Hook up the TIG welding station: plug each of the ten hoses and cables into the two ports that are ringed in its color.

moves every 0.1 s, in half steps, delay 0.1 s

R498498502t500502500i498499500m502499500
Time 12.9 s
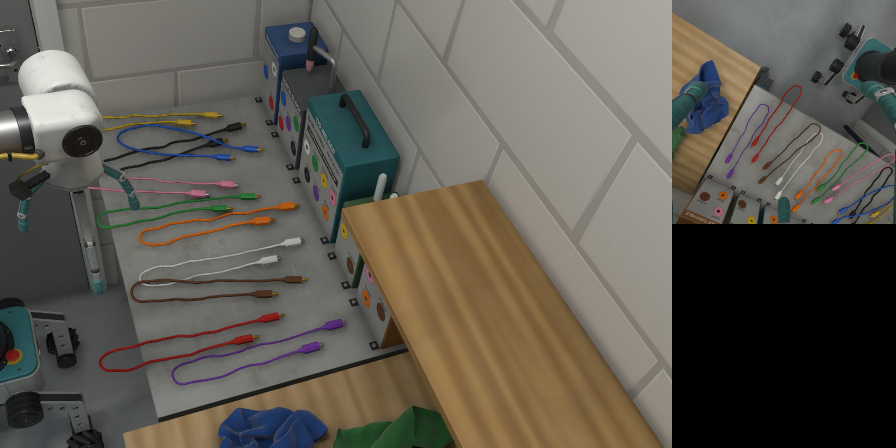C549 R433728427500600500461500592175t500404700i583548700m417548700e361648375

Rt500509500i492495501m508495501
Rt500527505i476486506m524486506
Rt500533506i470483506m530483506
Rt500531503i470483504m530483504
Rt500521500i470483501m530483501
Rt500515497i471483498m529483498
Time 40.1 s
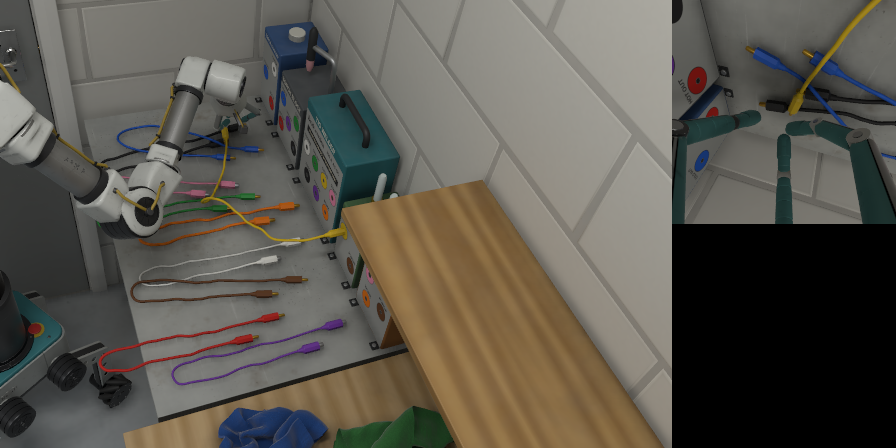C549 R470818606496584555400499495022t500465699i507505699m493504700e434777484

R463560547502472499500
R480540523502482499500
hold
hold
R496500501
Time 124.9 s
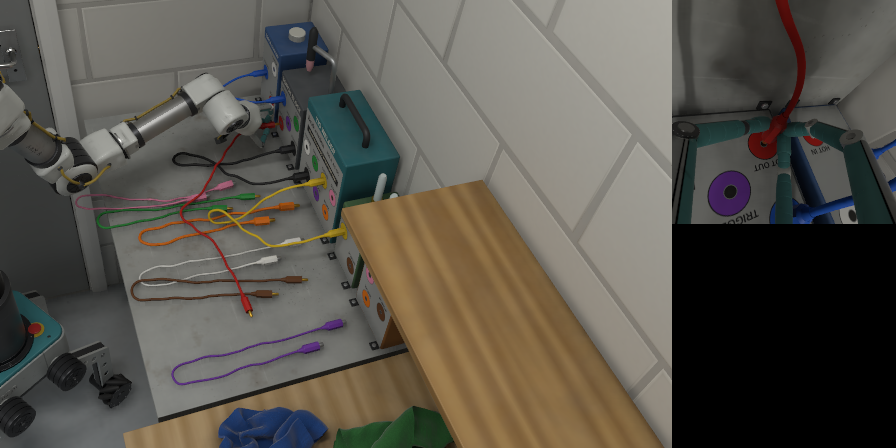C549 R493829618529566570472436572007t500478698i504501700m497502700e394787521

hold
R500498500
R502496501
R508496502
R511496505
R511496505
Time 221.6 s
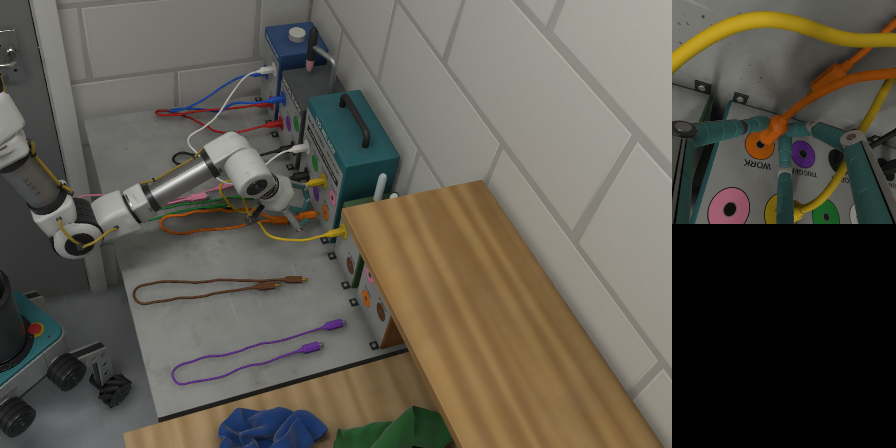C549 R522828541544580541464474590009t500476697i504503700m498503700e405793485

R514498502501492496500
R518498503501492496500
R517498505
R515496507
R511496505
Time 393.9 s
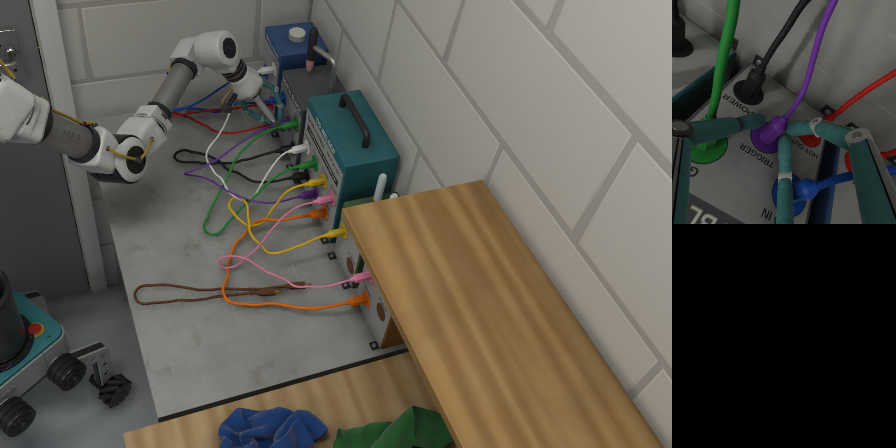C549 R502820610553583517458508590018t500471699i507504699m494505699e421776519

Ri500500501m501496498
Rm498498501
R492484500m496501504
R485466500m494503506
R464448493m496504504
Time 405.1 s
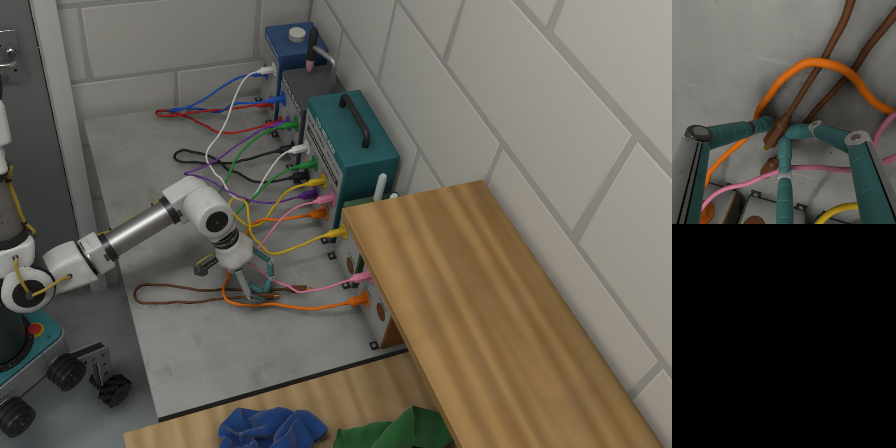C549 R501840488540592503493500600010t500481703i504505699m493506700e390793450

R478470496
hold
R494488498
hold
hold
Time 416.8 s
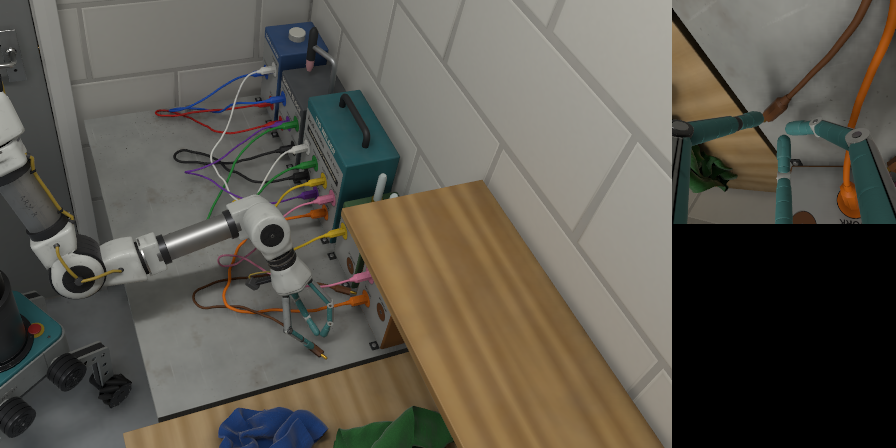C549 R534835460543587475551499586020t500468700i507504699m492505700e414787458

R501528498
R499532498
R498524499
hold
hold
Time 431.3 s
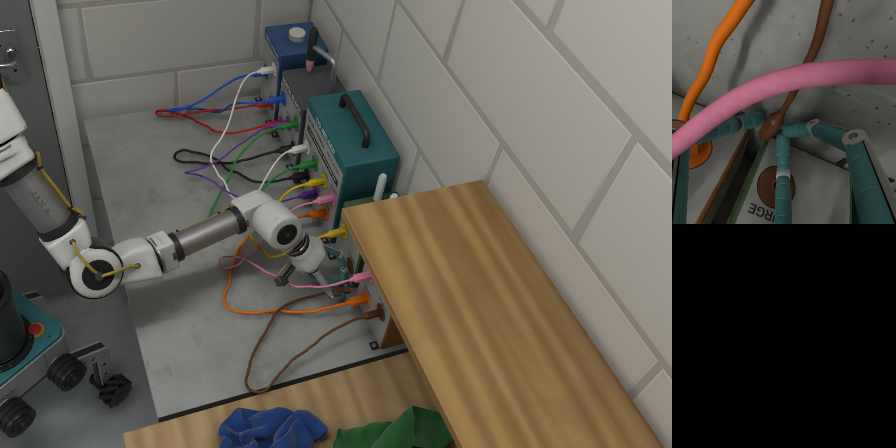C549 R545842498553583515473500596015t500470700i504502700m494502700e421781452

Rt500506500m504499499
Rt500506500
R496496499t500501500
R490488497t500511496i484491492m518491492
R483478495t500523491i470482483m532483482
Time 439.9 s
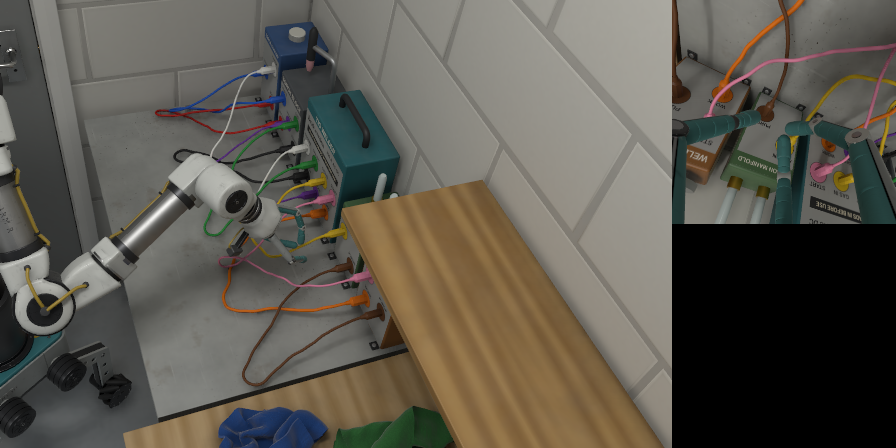C549 R516802493551581528462492592022t500465699i507504699m492504699e406777429

R452470486
R475484493494500500500
hold
hold
hold
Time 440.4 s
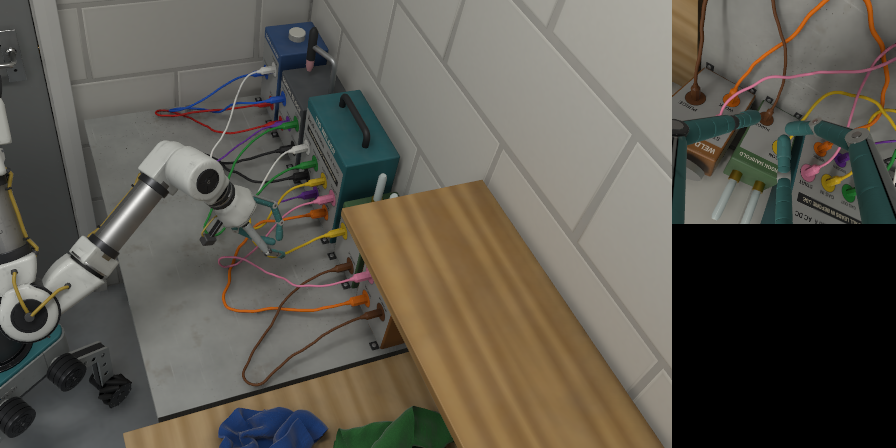C549 R506796489552583521463500593022t500465699i507504699m492504699e402775424

hold
hold
hold
hold
hold
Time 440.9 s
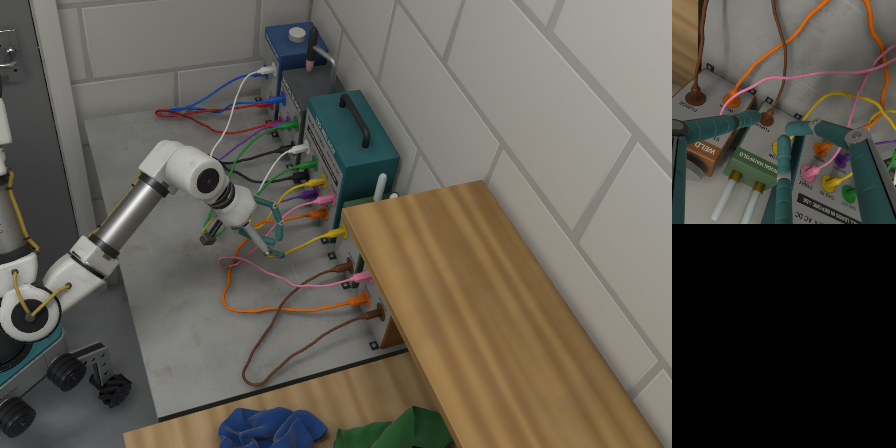C549 R506796489552583521463500593022t500465699i507504699m492504699e403775424

hold
hold
hold
hold
hold
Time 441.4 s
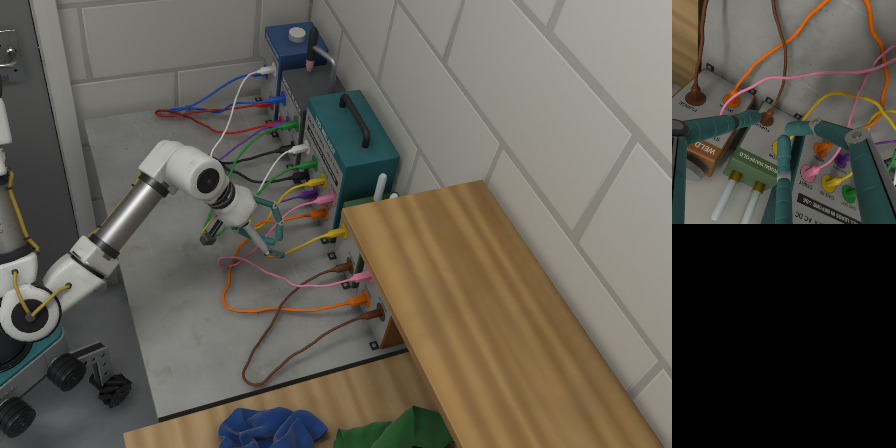C549 R506796489552583521463500593022t500465699i507504699m492504699e403775424

done
